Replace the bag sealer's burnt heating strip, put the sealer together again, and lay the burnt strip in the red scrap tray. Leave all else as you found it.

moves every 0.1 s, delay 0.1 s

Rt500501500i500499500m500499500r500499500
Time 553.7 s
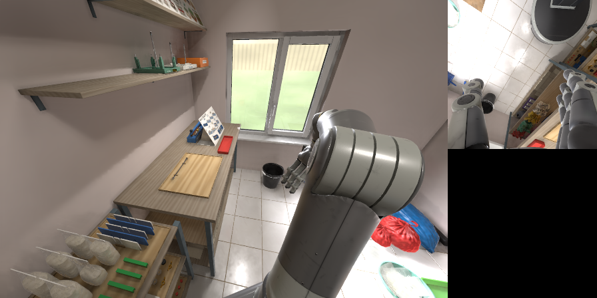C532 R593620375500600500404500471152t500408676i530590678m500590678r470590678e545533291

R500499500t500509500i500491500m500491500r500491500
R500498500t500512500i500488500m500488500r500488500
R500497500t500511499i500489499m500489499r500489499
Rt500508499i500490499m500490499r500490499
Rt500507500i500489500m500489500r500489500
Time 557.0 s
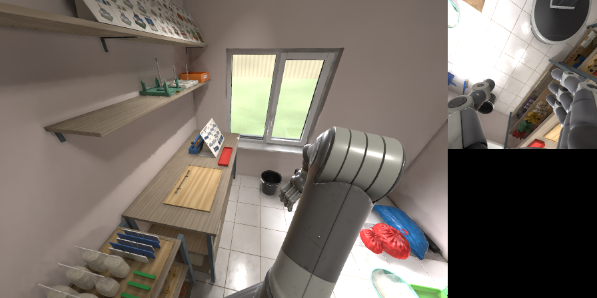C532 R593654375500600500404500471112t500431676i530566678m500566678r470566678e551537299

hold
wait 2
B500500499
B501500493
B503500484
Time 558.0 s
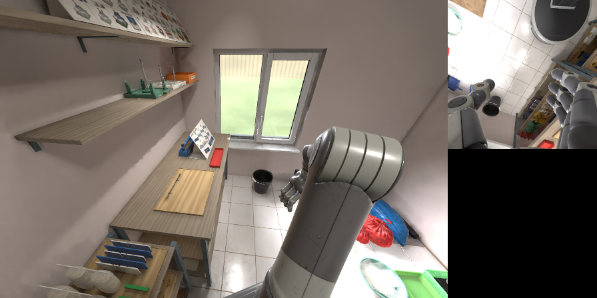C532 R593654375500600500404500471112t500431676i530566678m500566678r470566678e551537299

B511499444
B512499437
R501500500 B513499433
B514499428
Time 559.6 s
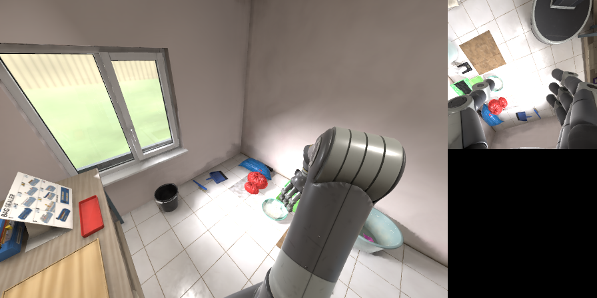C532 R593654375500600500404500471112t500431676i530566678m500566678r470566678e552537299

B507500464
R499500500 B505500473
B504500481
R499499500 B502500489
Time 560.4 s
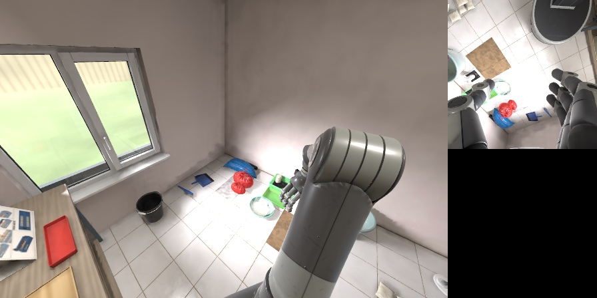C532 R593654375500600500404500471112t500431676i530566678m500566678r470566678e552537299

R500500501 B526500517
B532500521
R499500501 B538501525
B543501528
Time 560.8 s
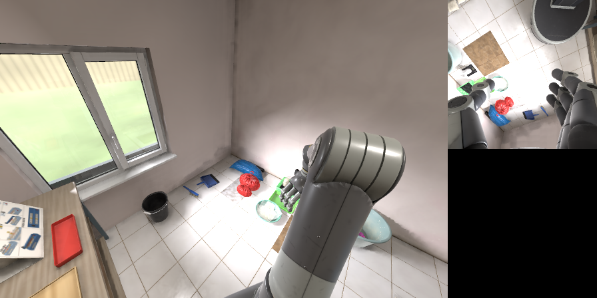C532 R593654375500600500404500471112t500431676i530566678m500566678r470566678e552537297

B548501529
B553501532
B558502536
B561502538
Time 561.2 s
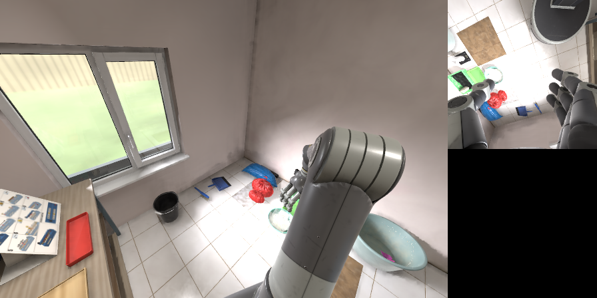C532 R592654375500600500404500471112t500431676i530566678m500566678r470566678e553537296

B564502538
B567502540
B569503542
R499500501 B569503543
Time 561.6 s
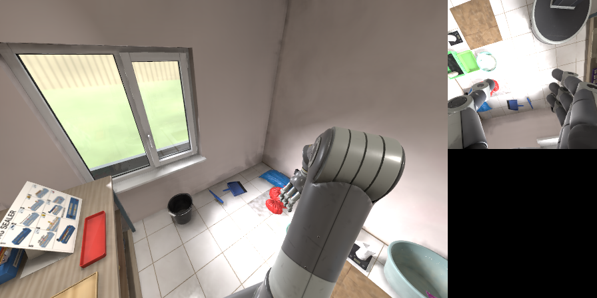C532 R592654375500600500404500471112t500431676i530566678m500566678r470566678e553537295

B570503542
B571503542
B570503542
B569503541
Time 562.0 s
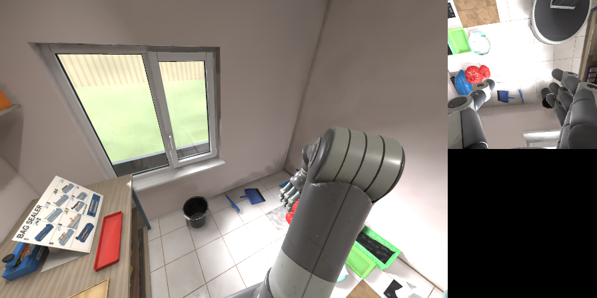C532 R592654375500600500404500471112t500431676i530566678m500566678r470566678e553537295

B567503540
B565503538
B562502536
B557502534
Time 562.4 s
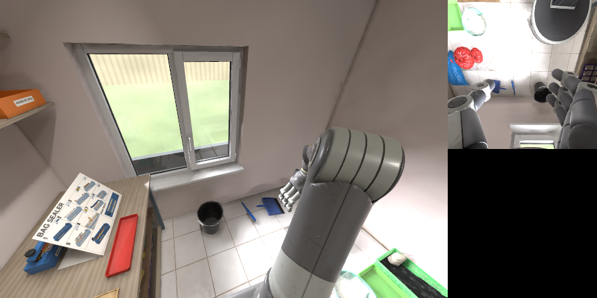C532 R592654375500600500404500471112t500431676i530566678m500566678r470566678e553537296

B553502533
B549502529
B544502525
B539501522
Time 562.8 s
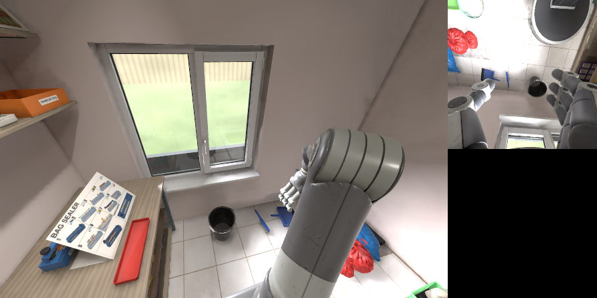C532 R593654375500600500404500471112t500431676i530566678m500566678r470566678e553537296

B533501518
B526501516
R501500499 B520501512
B514501508
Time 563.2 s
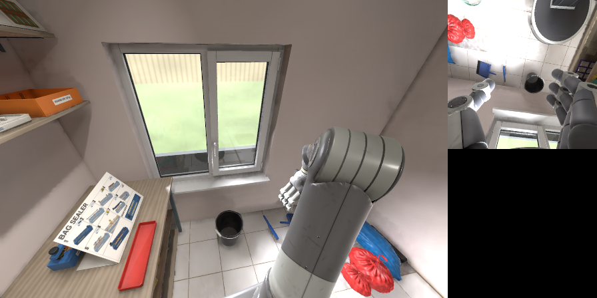C532 R593654375500600500404500471112t500431676i530566678m500566678r470566678e552537298

B507501504
R500499499
hold
hold
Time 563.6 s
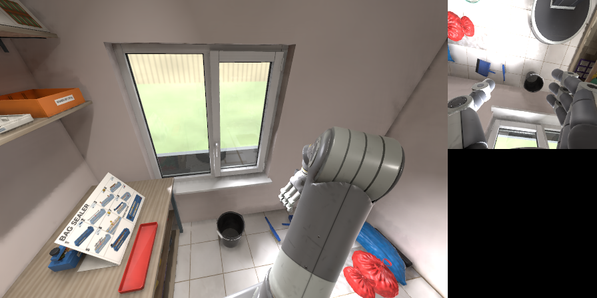C532 R593654375500600500404500471112t500431676i530566678m500566678r470566678e551537300

hold
hold
hold
B500500500
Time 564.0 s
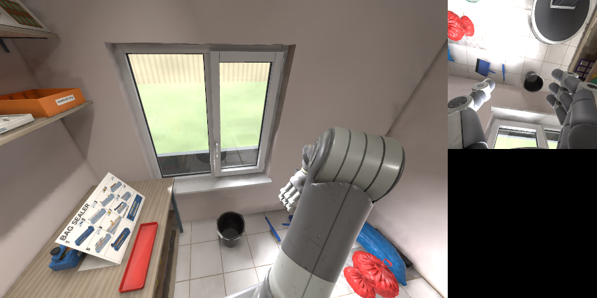C532 R593654375500600500404500471112t500431676i530566678m500566678r470566678e551537299

B501500503
B502500510
B503500518
B504500524
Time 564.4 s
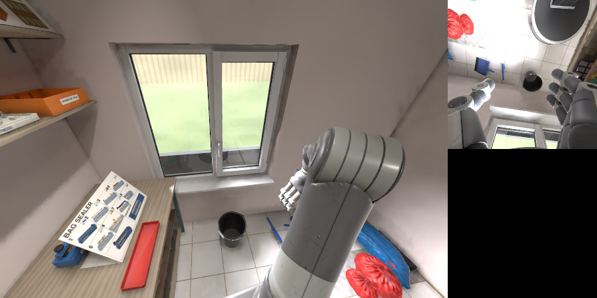C532 R593654375500600500404500471112t500431676i530566678m500566678r470566678e552537299

R499500500 B505500531
B507500537
B508500544
R499500501 B508500549
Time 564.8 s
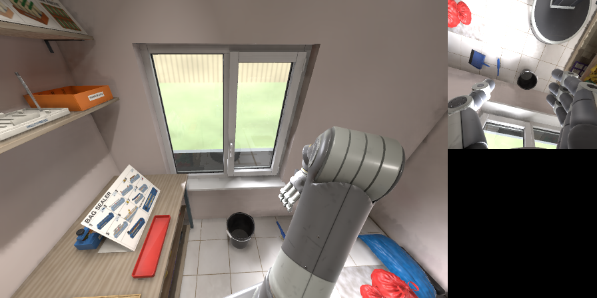C532 R592654375500600500404500471112t500431676i530566678m500566678r470566678e551537299

B509501555
B511501560
B511501565
R499500501 B512501568
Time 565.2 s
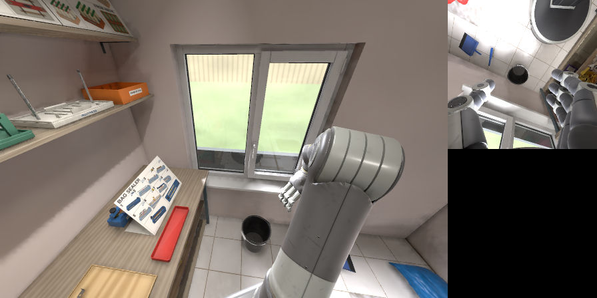C532 R592654375500600500404500471112t500431676i530566678m500566678r470566678e553537298

B513501573
B513501575
B513501577
B513501579
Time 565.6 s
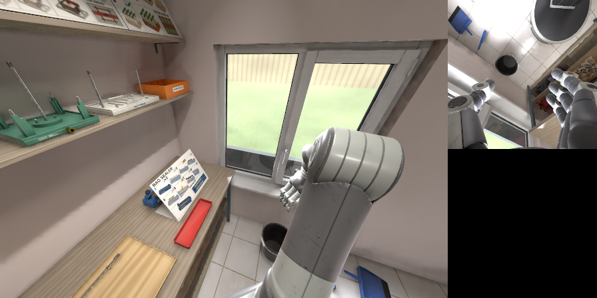C532 R592654375500600500404500471112t500431676i530566678m500566678r470566678e553537298

B513501580
B514501581
B514501581
B513501580
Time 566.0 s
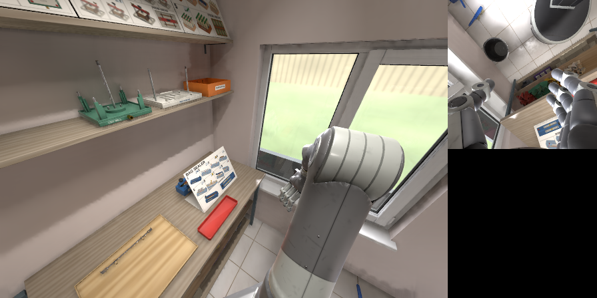C532 R592654375500600500404500471112t500431676i530566678m500566678r470566678e553537298

B513502579
B513502576
B513501573
B512501569
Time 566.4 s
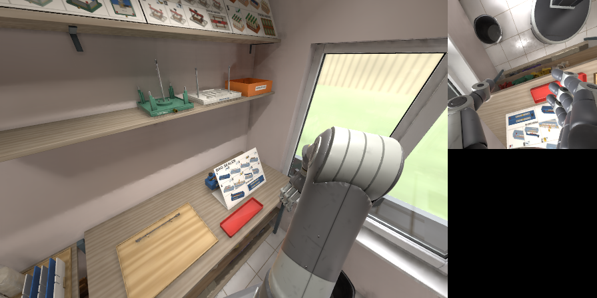C532 R592654375500600500404500471112t500431676i530566678m500566678r470566678e553537298

B511501566
B510501563
B509501557
B509501552
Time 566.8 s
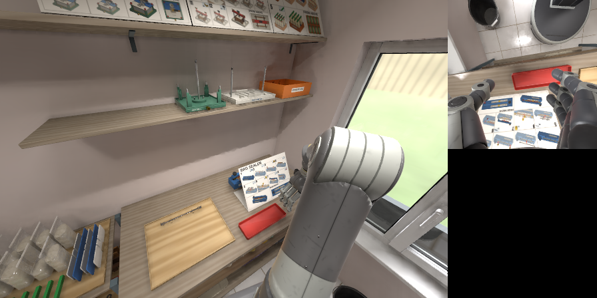C532 R592654375500600500404500471112t500431676i530566678m500566678r470566678e551537299

B508501546
B506501539
R501500499 B505501533
B504501527
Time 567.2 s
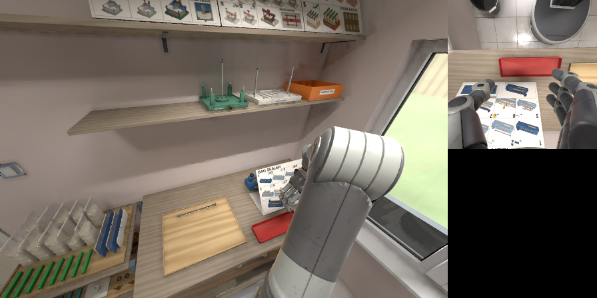C532 R592654375500600500404500471112t500431676i530566678m500566678r470566678e552537299

B503501520
B502501513
R501499499
hold
